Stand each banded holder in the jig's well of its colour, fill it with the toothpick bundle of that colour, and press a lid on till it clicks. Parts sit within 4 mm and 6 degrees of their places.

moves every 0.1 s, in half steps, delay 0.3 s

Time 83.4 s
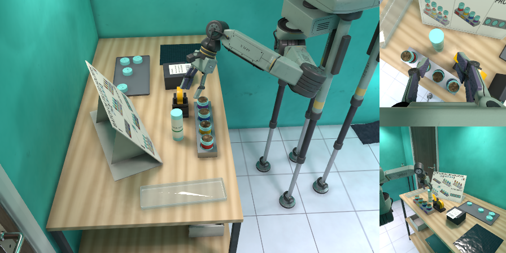C544 R503704514460587472442500582062e604673484

R419508580500516500500
R417512577500516500500
R414514574502516499500
R412518570503518501500
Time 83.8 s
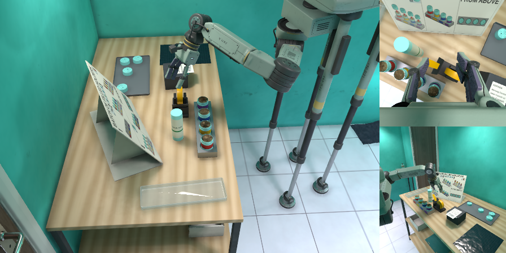C544 R489705529458588476451501587062e583670489

R409520569501518502500
R409522565500518500500
R406524562500518500500
R406528558501516502500
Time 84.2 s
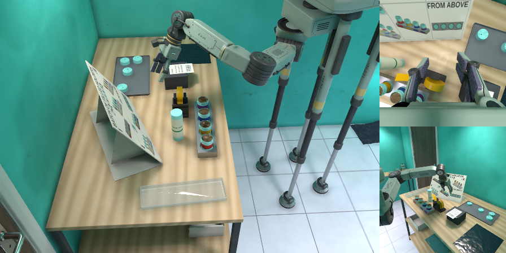C544 R469708546457588482463500593062e564670497

R407528555501516502500
R403530557501518502500
R404532554500518500500
R410536549500516500500
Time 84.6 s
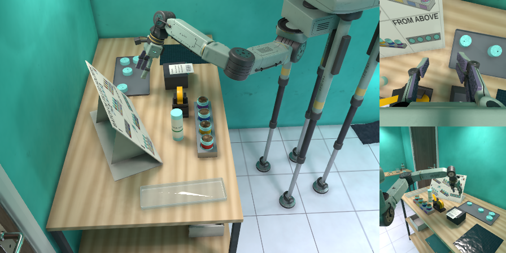C544 R449713558456589488474501597062e548673509

R419542544501516502500
R440548532501512502500
R459552520501508502500
R476554510
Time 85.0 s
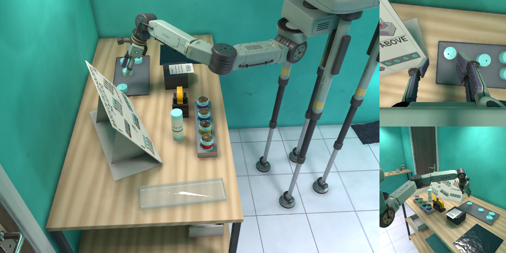C544 R430720569456590493486501599062e534677524

R485552505
R492546502
R496536502
R500520500
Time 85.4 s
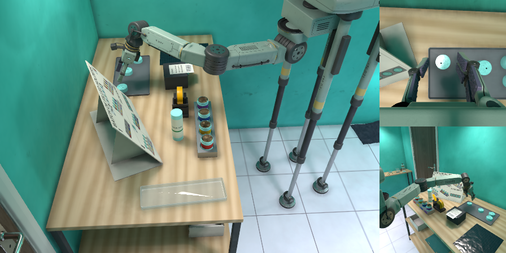C544 R422730573455589496491500600062e529684532

hold
hold
hold
hold
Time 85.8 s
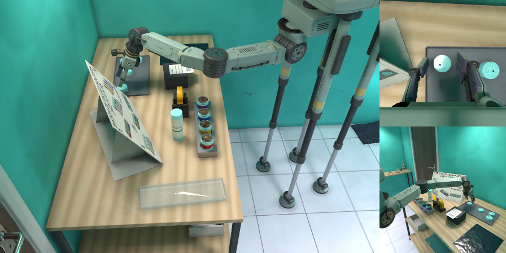C544 R422737573455589496491500600062e528687532

R500510500
R500520500
R502532499
R502536499
R502532499
R500524500500500500477
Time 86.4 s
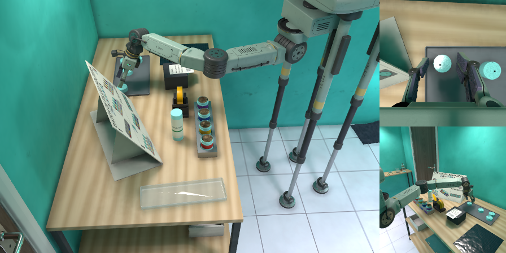C544 R422738573455589496491500600062e528688532

hold
hold
hold
hold
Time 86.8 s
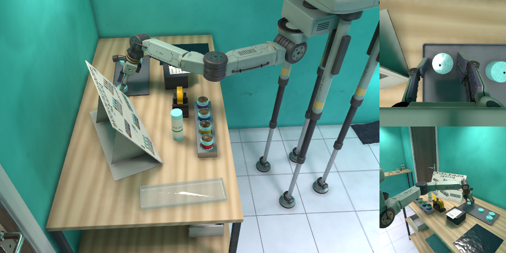C544 R422745573455589496490500600061e528691532

hold
hold
R500486500
R500468500
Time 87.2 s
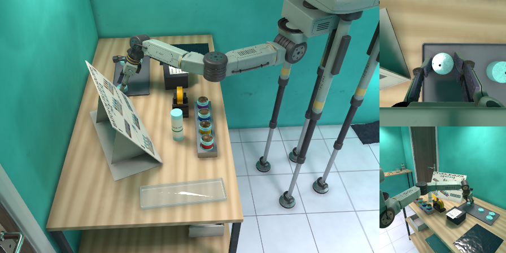C544 R422745573455589496490500600049e528691532

R500438500
R504416498
R514402488500498500500
R531402476500496500500
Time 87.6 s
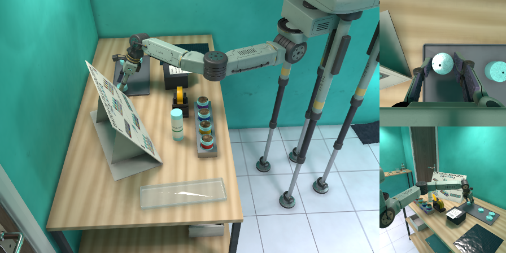C544 R422742573455589496491500600049e528690532

R551416459500490500500e533462450
R569436446499486498500
R580454436499484498500
R583464434501484497500
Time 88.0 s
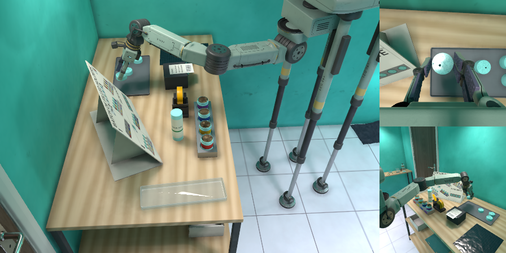C544 R425724571454589495489500599049e531681529

R585470429501482497500
R584472425501482497500
R582476422501482497500
R578480419501484497500
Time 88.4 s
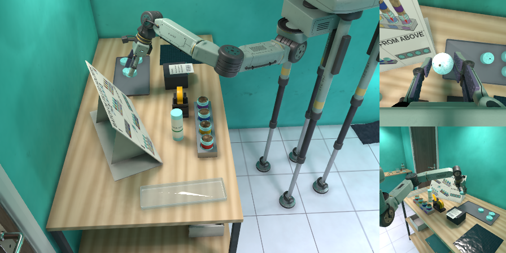C544 R440713560455589490479500598049e542675515

R575482416499484498500
R571486414499484498500
R567490411499482498500
R565492405502482499500
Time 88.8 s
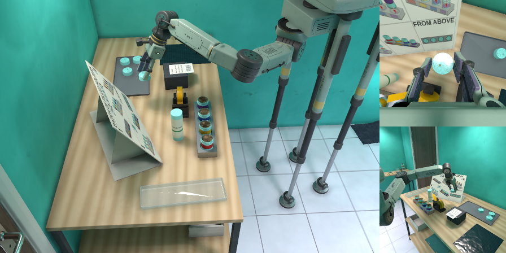C544 R457707544456589486468500595049e556671502

R566492403502482499500
R565494401501484497500e578512464
R563494402499484498500
R560494405499484498500
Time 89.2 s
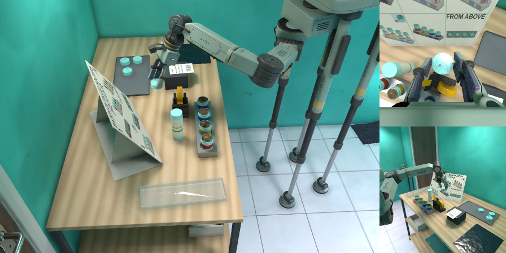C544 R470705529458589481458500591049e572670493

R561494407500484500500
R563494406500484500500
R563494402500482500500
R562494405499482498500
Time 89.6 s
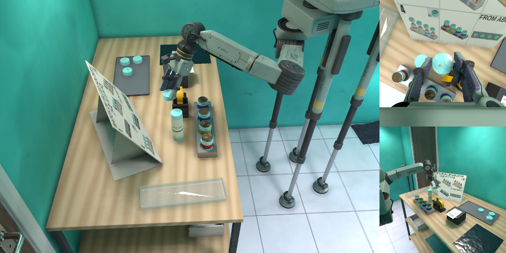C544 R485703507461589476447500585049e589672487

R559500408499484498500
R556510414499484498500
R545524433500486500500
R532538453
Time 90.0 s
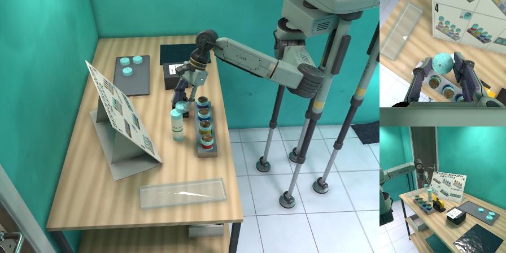C544 R497702490464589473438499579049e604673484

R518546473498496501500
R510552484
R505554493
R501554497e504534496
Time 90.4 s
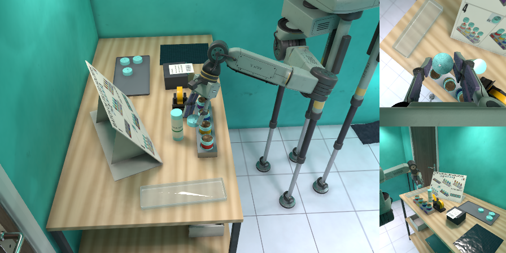C544 R508706474467589469431499572049e615677483

R499546498
R500536500
R502520499
hold
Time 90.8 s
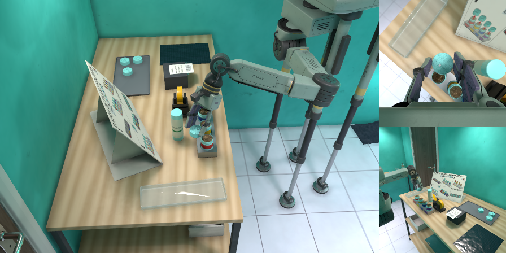C544 R510715472467589468430500571049e618683482

hold
hold
hold
hold
